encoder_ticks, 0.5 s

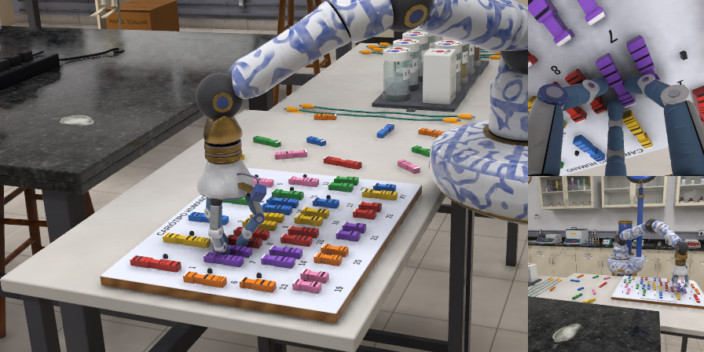R joints -60 63 -28 60 28 62 2, 475 445 887, 1 0 -100, 86 51 1, 21, tips 0 -18 145, 17 9 146, -16 9 146. Torso joints 578. Base. Camera -128 1631 1506, 38 -85 -35, -92 -39 -5
1360,2769,1730,2734,2365,2753,2075,21,0,-18,145,17,9,146,-16,9,146,578,0,0,2048

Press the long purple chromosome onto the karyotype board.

1364,2752,1741,2725,2339,2774,2014,25,0,-20,147,17,10,147,-17,10,147,578,0,0,2048
